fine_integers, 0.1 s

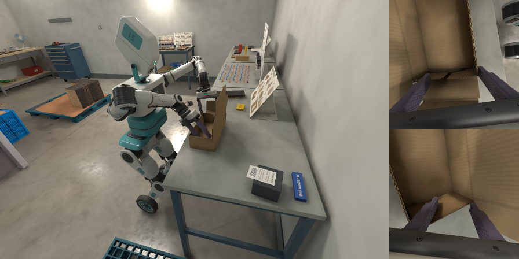R 505 -126 85, 61 -2 -79, 76 -27 59, 75. L 455 150 79, 20 -14 -97, -98 -2 -20, 112. Base. Camera 783 -888 699, -33 76 -57, 93 36 -6
50535,-12583,8548,21092,15958,7028,7484,45468,14955,7866,-21768,21682,-3755,11151,0,0,0

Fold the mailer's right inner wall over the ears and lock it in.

50953,-13402,8353,20969,15917,6624,7431,44729,15465,5354,-22475,22072,-2425,11024,0,-1,-1
